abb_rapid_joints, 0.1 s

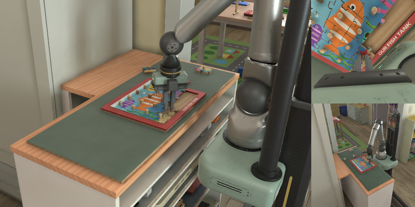R joints -81 -11 -59 143 -13 44 79, 302 83 43, 0 0 -100, -73 -68 0, 11. Torso joints 373. Base. Camera -223 1082 643, 44 -77 -46, -86 -51 3
MoveAbsJ [-80.9,-10.7,-59.1,142.6,-13.2,43.8,79.0], vmax, fine, tool0;
g_MoveTo 10.8;
Set_torso [373.4];
Set_base [0.0,0.0,0.0];

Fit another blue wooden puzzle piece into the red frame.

MoveAbsJ [-81.2,-10.1,-59.7,142.9,-12.6,42.9,78.2], vmax, fine, tool0;
g_MoveTo 0.0;
Set_base [0.0,-0.1,0.0];
